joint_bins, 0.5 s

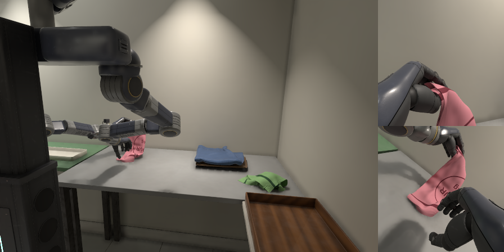R joints 18 56 -109 95 -5 -79 98, 492 11 867, 34 1 -94, 94 3 34, 46, tips 15 17 124, 21 77 125, 4 78 125, -13 78 121, -28 79 109. L joints 19 51 -66 36 4 33 84, 729 35 966, 40 -84 -37, -77 -8 -64, 0, tips 19 -48 120, 22 -60 126, 4 -48 122, -13 -49 122, -27 -51 110. Torso joints 622. Base. Camera -549 -515 1259, 97 14 -21, 15 -99 2

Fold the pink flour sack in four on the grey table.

128 128 129 126 129 130 128 122 128 128 128 128 128 128 128 128 128 128 128 128 128 128 128 125 129 129 123 129 130 129 0 128 128 128 128 128 128 128 128 128 128 128 128 128 128 128 128 156 128 128
